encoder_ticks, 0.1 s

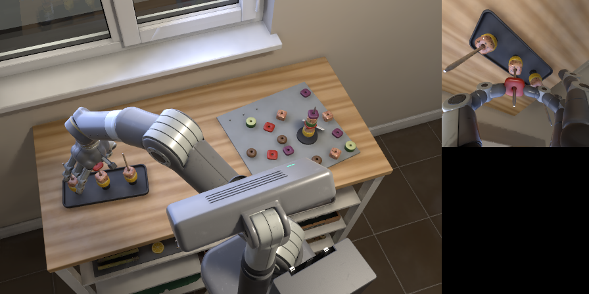R joints -35 37 -7 92 -8 46 -95, 629 313 997, 19 7 -98, -34 94 0, 31, tips 0 -30 158, 30 94 176, 0 25 160, -30 95 176. Torso joints 816. Base. Camera -228 314 2266, 48 -26 -84, -48 -88 0
1649,2474,1964,3094,1956,2573,969,31,0,-30,158,30,94,176,0,25,160,-30,95,176,816,0,0,2048

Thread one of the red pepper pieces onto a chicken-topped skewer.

1624,2452,1950,3212,1999,2333,1064,16,0,-25,156,30,95,176,0,18,157,-30,95,176,816,0,0,2048
